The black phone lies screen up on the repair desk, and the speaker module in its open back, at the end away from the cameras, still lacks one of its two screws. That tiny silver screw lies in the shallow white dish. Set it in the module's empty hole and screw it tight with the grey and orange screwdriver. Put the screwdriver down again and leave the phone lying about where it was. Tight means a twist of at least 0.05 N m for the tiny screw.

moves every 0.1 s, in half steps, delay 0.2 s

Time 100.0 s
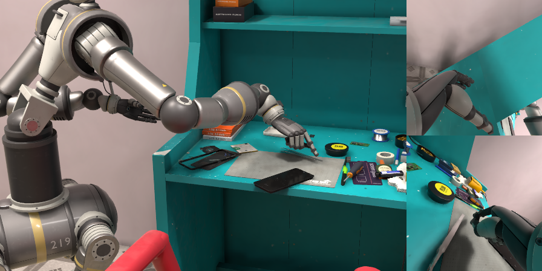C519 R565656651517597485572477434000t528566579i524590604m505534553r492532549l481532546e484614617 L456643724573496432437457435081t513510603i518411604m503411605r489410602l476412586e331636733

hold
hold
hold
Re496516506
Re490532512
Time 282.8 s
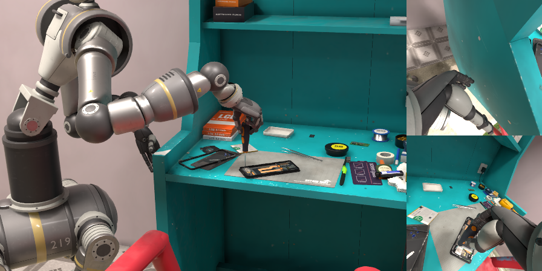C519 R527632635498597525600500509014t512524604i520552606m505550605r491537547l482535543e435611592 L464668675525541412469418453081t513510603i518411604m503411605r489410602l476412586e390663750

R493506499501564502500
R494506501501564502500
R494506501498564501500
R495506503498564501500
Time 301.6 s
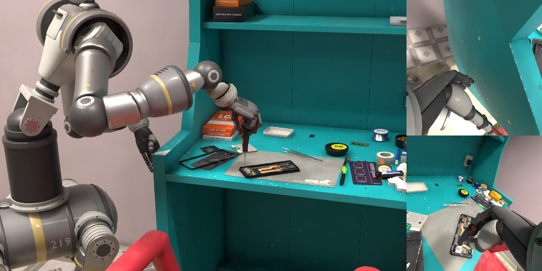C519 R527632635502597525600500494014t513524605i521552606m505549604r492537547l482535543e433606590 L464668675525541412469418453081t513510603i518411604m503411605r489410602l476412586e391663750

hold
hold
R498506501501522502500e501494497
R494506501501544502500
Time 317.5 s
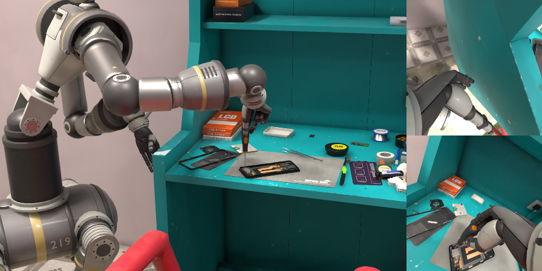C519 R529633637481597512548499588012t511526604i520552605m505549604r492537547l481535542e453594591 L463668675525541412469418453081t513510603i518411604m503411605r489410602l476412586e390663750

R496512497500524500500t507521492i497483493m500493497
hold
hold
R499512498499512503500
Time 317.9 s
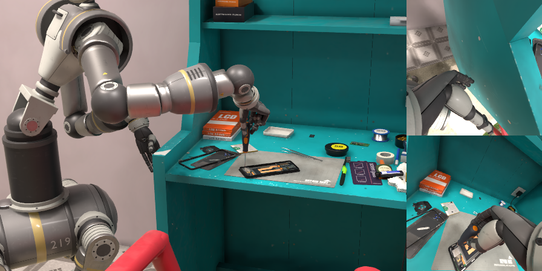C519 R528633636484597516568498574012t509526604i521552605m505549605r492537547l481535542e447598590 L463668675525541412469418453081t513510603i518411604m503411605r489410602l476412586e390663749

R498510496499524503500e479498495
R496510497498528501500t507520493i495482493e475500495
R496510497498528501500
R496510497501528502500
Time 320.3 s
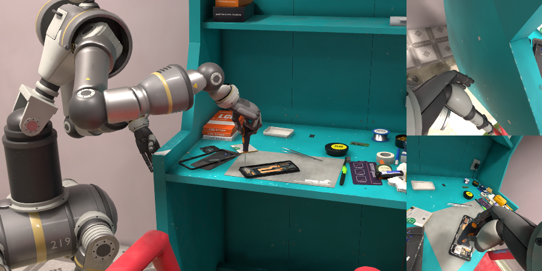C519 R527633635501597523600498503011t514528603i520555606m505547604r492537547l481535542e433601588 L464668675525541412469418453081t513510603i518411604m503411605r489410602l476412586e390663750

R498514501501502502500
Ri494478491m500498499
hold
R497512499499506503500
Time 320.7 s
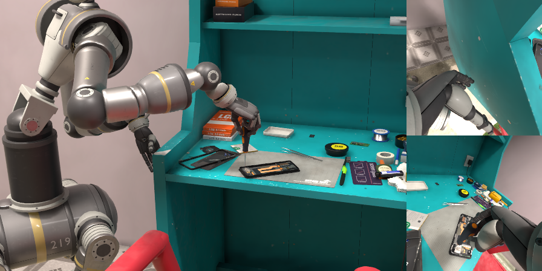C519 R527633635502597523600498499010t512528604i524553606m505547604r492537547l481535542e433601588 L464668675525541412469418453081t513510603i518411604m503411605r489410602l476412586e390663750

R497512499499516503500t507517494i489480491m500498499
R497512499499524503500t509517494m500497499
R496512500499528503500i490481492
R496512500501530502500t510517494i493481492
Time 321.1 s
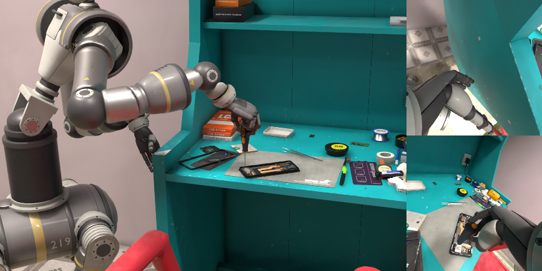C519 R527633635503597523600499493007t510529603i527551606m505547604r492537547l481535542e433601588 L464668675525541412469418453081t513510603i518411604m503411605r489410602l476412586e390663750

R496512500501530502500
R496512500499528503500
R496512500499528503500
R496512502501524502500i497480493m501500500
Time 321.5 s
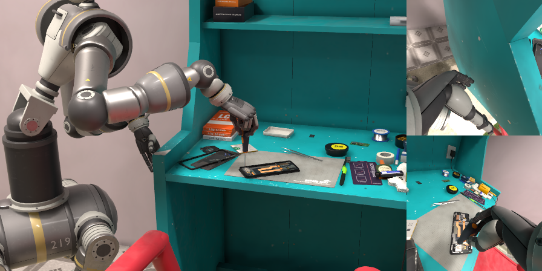C519 R526633635508597522596499470010t514528604i521555606m505546604r492537547l481535542e434602589 L464668675525541412469418453081t513510603i518411604m503411605r489410602l476412586e390663750

hold
R498512501499504503500t502518493m500502501
Ri496479492
hold
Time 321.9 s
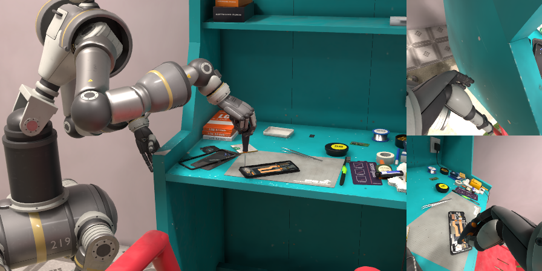C519 R526633635511597521591499459010t516528604i521555606m505545604r492537547l481535542e435602589 L464668675525541412469418453081t513510603i518411604m503411605r489410602l476412586e390663750

R498510501
R498506501t502518493i498480492m501501500
R498502501
hold
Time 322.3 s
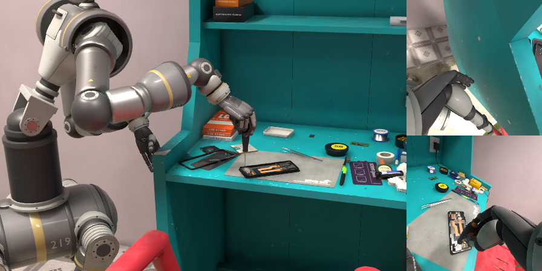C519 R526633635511597521591499458010t515528604i519555606m505545604r492537547l481535542e435602589 L464668675525541412469418453081t513510603i518411604m503411605r489410602l476412586e390663750

Rt502517493i495478491
hold
hold
Rt503516494i494481493
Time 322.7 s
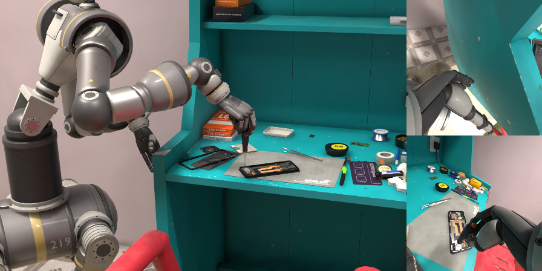C519 R526633635510597521591500458010t514528604i523554606m506547604r492537547l481535542e435602589 L464668675525541412469418453081t513510603i518411604m503411605r489410602l476412586e390663750

Rt503514496i494483494
Rt503512496i495484494m500501500
Rt503511497i496485495
Rt502511497m500502501
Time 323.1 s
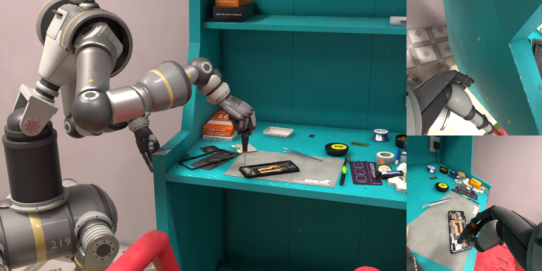C519 R526633635510597521591500458010t514528604i522554606m505546604r492537547l481535542e435602589 L464668675525541412469418453081t513510603i518411604m503411605r489410602l476412586e390663750

Rt502510497i497486495
Ri497486496
Ri497487496
Rt501510497
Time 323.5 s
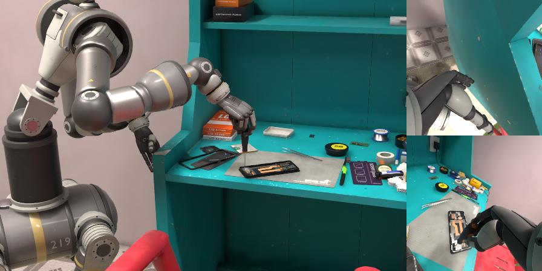C519 R526633635510597521591500458011t514527604i521554606m505546603r492537547l481535542e435602589 L464668675525541412469418453081t513510603i518411604m503411605r489410602l476412586e390663750

Rm500502501
Rt501509497i498487496
hold
R502502499500496500500
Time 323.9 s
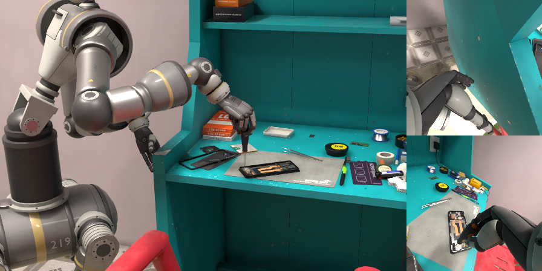C519 R526633635510597521591500458011t514527604i520555606m505546604r492537547l481535542e435602589 L464668675525541412469418453081t513510603i518411604m503411605r489410602l476412586e390663750

R504502500500470500500e489494497
R507502501500442500500
R507502501500428500500
R509502500500426500500
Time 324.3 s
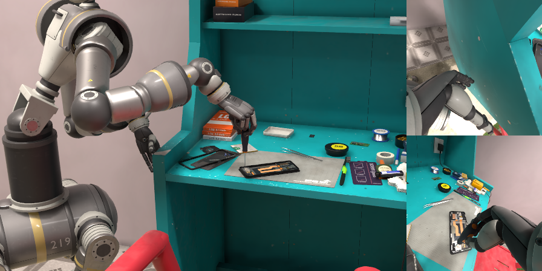C519 R526633635508597521594500467012t513526604i521554606m505547604r492537547l481535542e434602589 L464668675525541412469418453081t513510603i518411604m503411605r489410602l476412586e390663750

R508502503500426500500
R508502503502426499500
R506502504502426499500
R505502506500426500500t500510498i498487496
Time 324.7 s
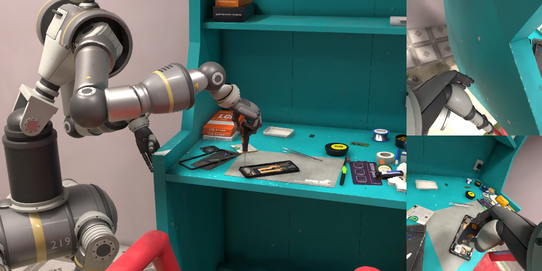C519 R527633635496597522598500520012t514526604i520554606m505547604r492537547l481535542e435599588 L464668675525541412469418453081t513510603i518411604m503411605r489410602l476412586e390663750

R505502506500426500500t500508498i498488496m501502501
R505502506500426500500t500510498i498487496
R504502507500426500500
R501502506500432500500
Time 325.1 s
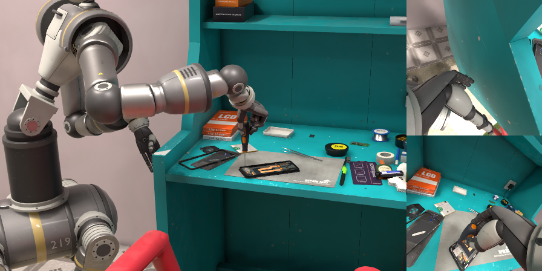C519 R528633636484597518573499569012t513525604i521553606m505547604r492537547l481535542e445597589 L464668675525541412469418453081t513510603i518411604m503411605r489410602l476412586e390663750

R500502504499458498500t500509497i497489496m500502501
R501502502499484498500t500508498
Rt501509497
Rt501508498
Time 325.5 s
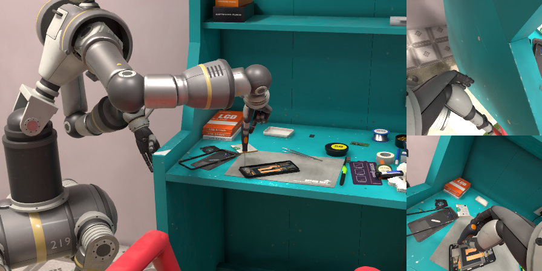C519 R529633637479597509534499594012t513525604i521553606m505548604r492537547l481535542e457591592 L464668675525541412469418453081t513510603i518411604m503411605r489410602l476412586e390663750

R499502498500502500500t501507499i499491498
R499504498500514500500l501500501
R499504498501526502500t501506499i499492498m500502501r500499501
R498506496501532502500t501507498i498491497e469514491
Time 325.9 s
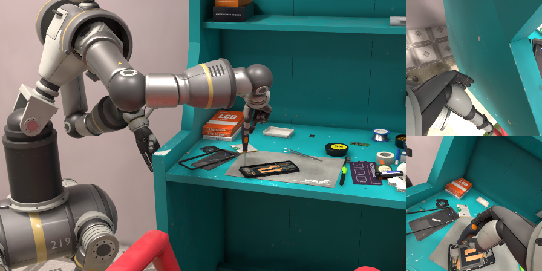C519 R529633637479597509535499594013t513525605i521553606m505548604r492537547l481535542e456592591 L464668675525541412469418453081t513510603i518411604m503411605r489410602l476412586e390663750

R498506496500532500500t501508497i497490496
R499506498498520501500t502509498m500499500
Rt503509498i498491497r500501499
Rt504509498
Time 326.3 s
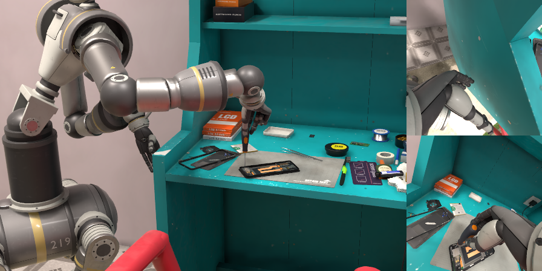C519 R528633636481597514555499584013t511525604i520552606m505549605r492536548l482535543e451594590 L464668675525541412469418453081t513510603i518411604m503411605r489410602l476412586e390663749

Rm501500500
R500504500500504500500
R497506499500524500500
R496508497500544500500
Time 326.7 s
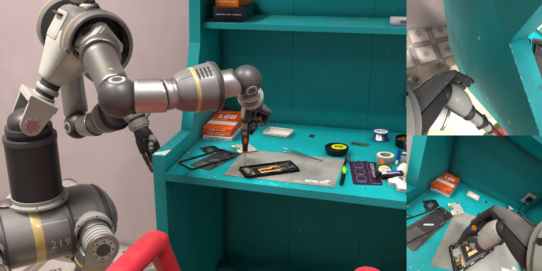C519 R529633636481597513556500583013t512524604i520552606m505548605r492536547l482535543e451594590 L464668675525541412469418453081t513510603i518411604m503411605r489410602l476412586e390663749

R495510496500554500500
R495512496500556500500e451510492
R495512496500558500500
R495514496500554500500
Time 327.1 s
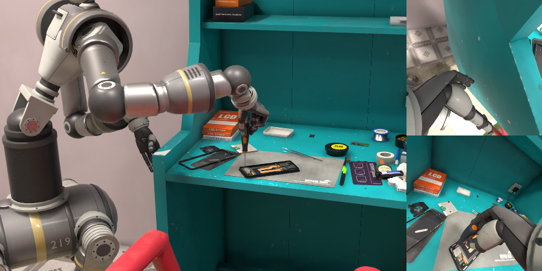C519 R528633636485597518576499565013t511525604i521552606m506549605r492537547l482535543e444597589 L464668675525541412469418453081t513510603i518411604m503411605r489410602l476412586e390663749

R496512497500534500500t506508498m499499499l500500499
hold
R500510500
Rm500498499
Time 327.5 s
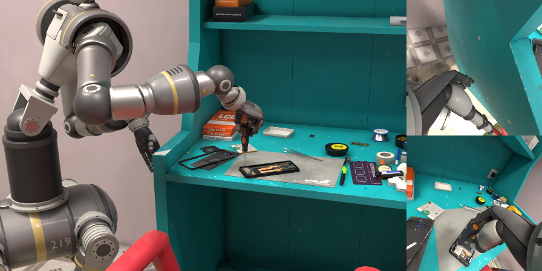C519 R528634636493597522594499535013t511525604i521552606m506549605r492537547l482535543e437599588 L464668675525541412469418453081t513510603i518411604m503411605r489410602l476412586e390663749

R500504500500504500500t502507499
R497506499500524500500
R495508498498544501500
R495506498498554501500t499505499i500498500
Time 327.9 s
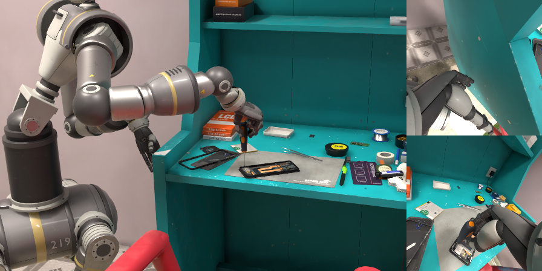C519 R528635635493597522594499534010t514526604i520551605m505547604r492536547l482535542e437599588 L464668675525541412469418453081t513510603i518411604m503411605r489410602l476412586e390663749

R493504499500556500500t498503499i500500501m500499500l500500501
R494504501500556500500t497496502i501504502m500502502r500497509l501497508
R496504500500552500500t498499502i501500501m500498502e504500500
R498502501500532500500t499500501i501498501
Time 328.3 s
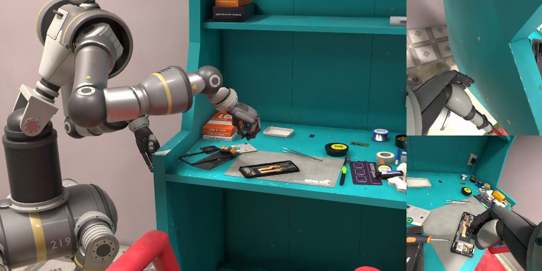C519 R526636635502597523600500492000t514533603i519545604m505547604r492536547l482535543e433600588 L464668675525541412469418453081t513510603i518411604m503411605r489410602l476412586e390663749

R500502500500512500500t500504500i500496500m500495500l500500502
Rt500505500i500496500m500496500
Rt500504500
Rt500502499m500498499 L500500500
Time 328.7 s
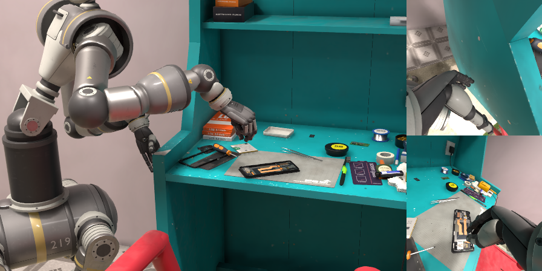C519 R526637635507597522596500472000t513533604i520544605m505544605r492533556l482532550e434600588 L464668675525541412469418453081t513510603i518411604m503411605r489410602l476412586e390663749

R497504508498496501500t501508497i499495498m500495497r500500498l500501498
R492512524494486501500t501510496i498494498m499494497l501500498e507512501
R485520546489470501500t500505499i499497499m500497499r500500497l501500498e511522508
R477526566486458503500t500504499l500500498e519530511
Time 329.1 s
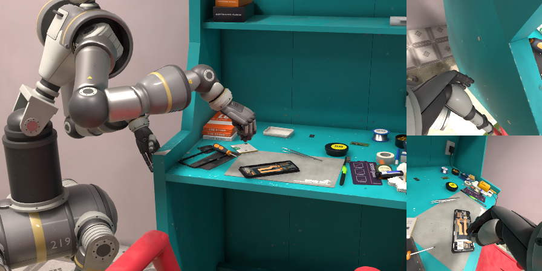C519 R526637636506598521597500475000t513535604i520542605m506542605r492534555l482533549e435601589 L464668675525541412469418453081t513510603i518411604m503411605r489410602l476412586e390663749

R471528580480448501500m500498499r500500498e524536512
R468526586479440499500r500501498e528536515
R467522584479440498500l500501499e531532516
R469514575481446494500e528528515
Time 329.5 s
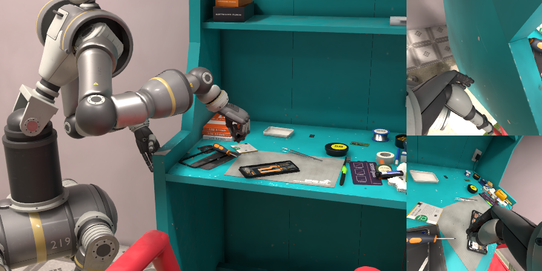C519 R521642648500599511600500503000t513535604i520541605m506542605r492533552l482533547e438606590 L464668675525541412469418453081t513510603i518411604m503411605r489410602l476412586e391663749

R474510558486456494500e522522513
R483506538491470496500e514514509
R491502518495486498500e509506504
R496500505498496501500
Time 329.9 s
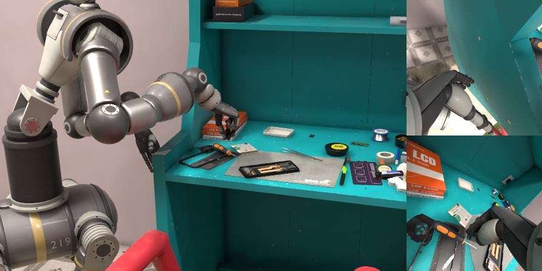C519 R514646665502600496590500544000t513535604i520541605m505542605r492534551l482534546e445613594 L464668675525541412469418453081t513510603i518411604m503411605r489410602l476412586e391663749

hold
hold
hold
R500502500t500504498i499499499m500499499
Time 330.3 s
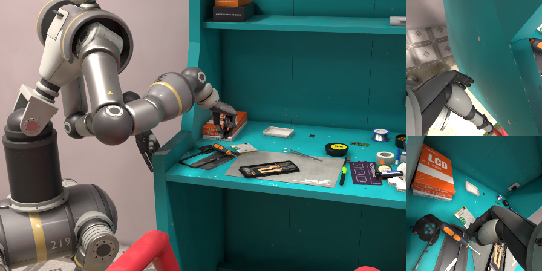C519 R513646666503600494588500548000t513535604i520541605m505542605r492534551l482534546e445613594 L464668675525541412469418453081t513510603i518411604m503411605r489410602l476412586e391663749

R500504500t500502500i499500500m500500499r500500502l500500501
R500506500t500497500i500506500m500505500r500499504l501499502
R500508500t500498500i500503500m500503500l500499503
R500510500t500495500i500506500m500506501r500500502
R502510499t500499500i500502500m500502500r500500501
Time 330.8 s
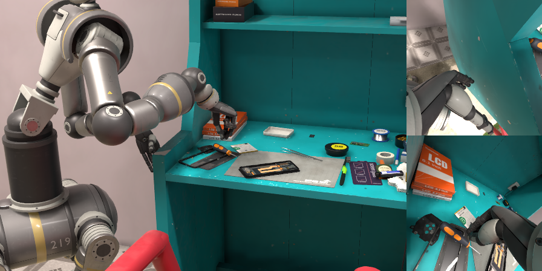C519 R513647666503600494588500548000t512535605i519543606m506543605r492534553l482534547e445613594 L464668675525541412469418453081t513510603i518411604m503411605r489410602l476412586e391663749

R502508499t500496500i500504500m500504500l500500501
R500508500t500499500i500501500m500501500
R498508501t500495500i500505500m500505500
R500508500t500493500i500507500m500507500
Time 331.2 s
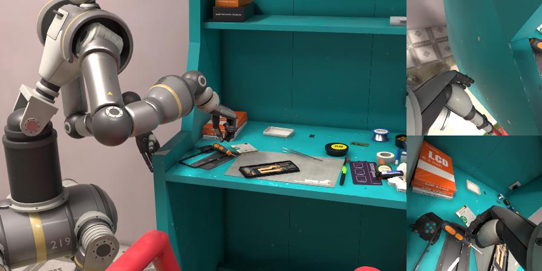C519 R514649666503600494588500548004t512531604i520548605m506548605r492534555l482533549e445613594 L464668675525541412469418453081t513510603i518411604m503411605r489410602l476412586e391663749

R500508500t500490500i500510500m500510500
R500506500t500488500i500511500m500511500
Rt500490500i500510500m500510500
hold
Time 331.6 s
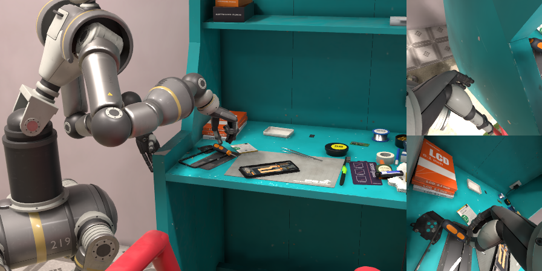C519 R514651666503600494588500548017t512525604i520555605m506555605r492534555l482533550e444614594 L464668675525541412469418453081t513510603i518411604m503411605r489410602l476412586e391663749

hold
hold
R500504500
R500508500
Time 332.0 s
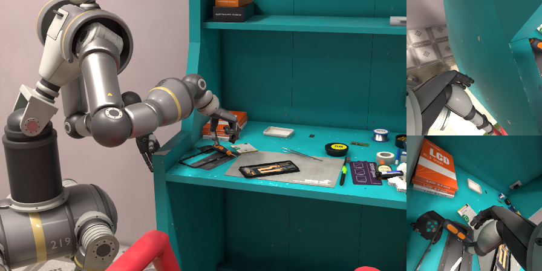C519 R514651666503600495588500548037t512515604i520564605m506565605r492534555l482533550e444614594 L464668675525541412469418453081t513510603i518411604m503411605r489410602l476412586e391663749

R500514500
R500518500
R500520500
R500520500
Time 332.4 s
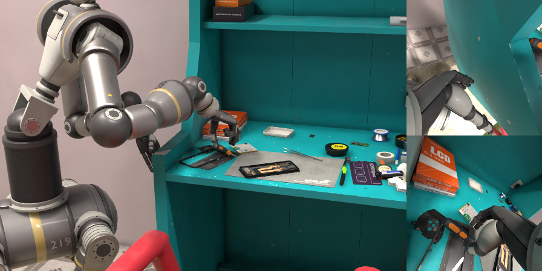C519 R513653666502600494588500548037t512515604i520565605m506565605r492534555l482533550e444614595 L464668675525541412469418453081t513510603i518411604m503411605r489410602l476412586e391663749

R500516500
R500510500
R500506500
hold
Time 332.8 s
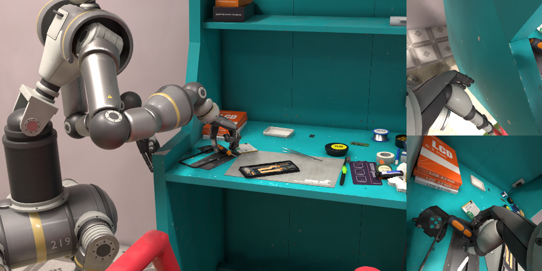C519 R514657666503600494588500548037t512515604i520565605m506565605r492534555l482533550e443616595 L464668675525541412469418453081t513510603i518411604m503411605r489410602l476412586e391663749

hold
Rt500503500i500498500m500499500
Rt500506500i500495500m500495500
hold
Rt500505500i500495500m500495500
Rt500504500i500495500m500496500
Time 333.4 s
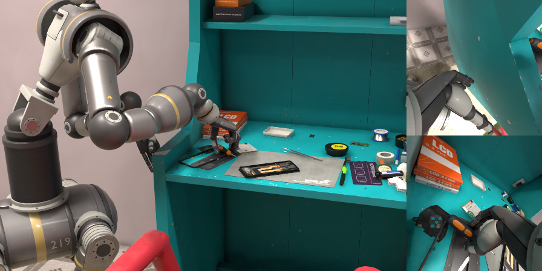C519 R514657666503600494588500548031t512518604i520562605m506562605r492534555l482533550e443616595 L464668675525541412469418453081t513510603i518411604m503411605r489410602l476412586e391663749

Rt500504500i500495500m500496500
Rt500504500i500495500m500496500
Rt500504500i500499500m500495500
Rt500504500m500496500
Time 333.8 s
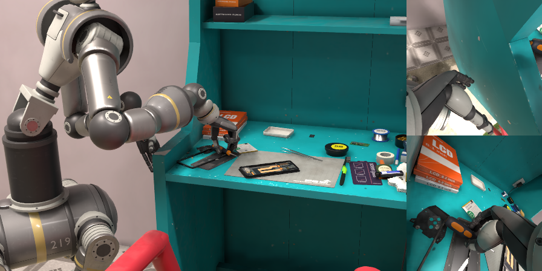C519 R514657666503600495588500548020t512523605i520556606m506556605r492534555l482533550e443616595 L464668675525541412469418453081t513510603i518411604m503411605r489410602l476412586e391663749

Rt500504500i500501500m500495500
Rt500501500i500499500m499500500
Rt501506498i500496499m500498499
Rt502512496i499493498m499495498r500500498l501500498
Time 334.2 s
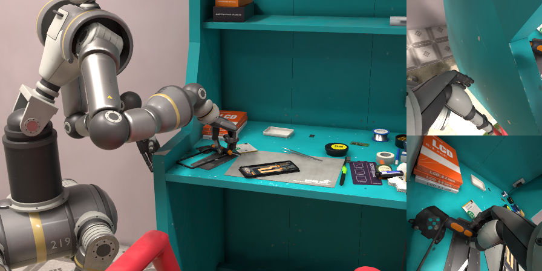C519 R514657666503600495588500548016t512526605i520556605m506553605r492534555l482533550e443616595 L464668675525541412469418453081t513510603i518411604m503411605r489410602l476412586e391663749

Rt502515495i499492498m500493497
Rr500500497
Rm500491497l501500498
Rr500500498
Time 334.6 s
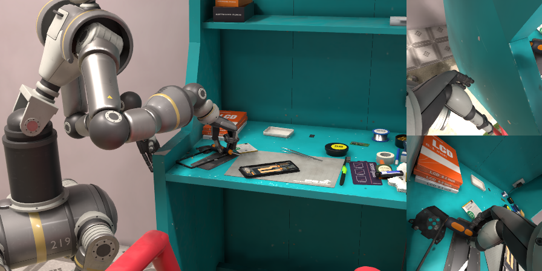C519 R514657666503600495588500548013t512528604i519553605m505553605r492533554l482533548e443616595 L464668675525541412469418453081t513510603i518411604m503411605r489410602l476412586e391663749

Rm499492497r500500498l500500498
Rr500500498l500500498
hold
Rr500500498l500500498
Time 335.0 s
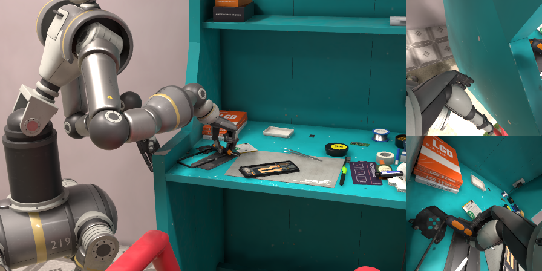C519 R513657666503600495588500548012t513528604i519553605m505552605r492533551l483533546e443616595 L464668675525541412469418453081t513510603i518411604m503411605r489410602l476412586e391663749

R502498499
R503494496502500499500
R506482490506502504500t500513496r499501499l500501499
R508470485514504506500
R510462479521504510500
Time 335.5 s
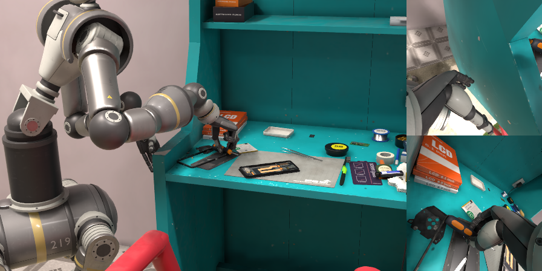C519 R514657666502600496588500548012t513528604i519553605m505552605r492533549l482533544e442615595 L464668675525541412469418453081t513510603i518411604m503411605r489410602l476412586e391663749

R510456477525506514500
R512460480524506512500r500501499l500501499
R510470484518504509500
R504482491510502506500
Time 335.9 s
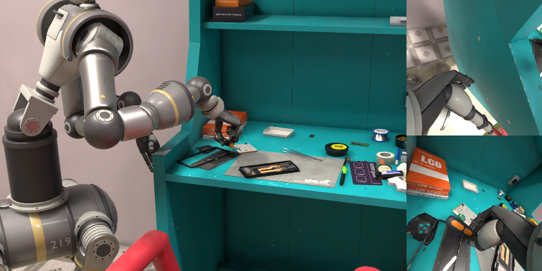C519 R516649662495599510590500545012t513528604i519553605m505552605r491534548l482534543e439615594 L464668675525541412469418453081t513510603i518411604m503411605r489410602l476412586e391663749

hold
hold
hold
R504498498505502502500
